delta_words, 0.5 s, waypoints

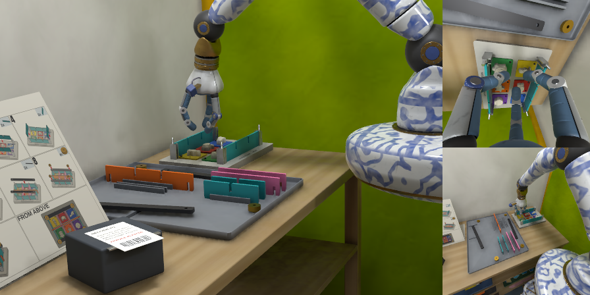R -62 376 1800, -11 98 14, -63 -18 75, 28, tips 0 -22 146, 19 11 146, -19 11 146. Base. Camera 1286, -1 24 97, 100 4 0

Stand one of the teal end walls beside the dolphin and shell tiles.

R right 29 down 1 near 148 tipnear 1 cw 38 tipright 1 open 1t500500500i500500500m500500500 B500500500
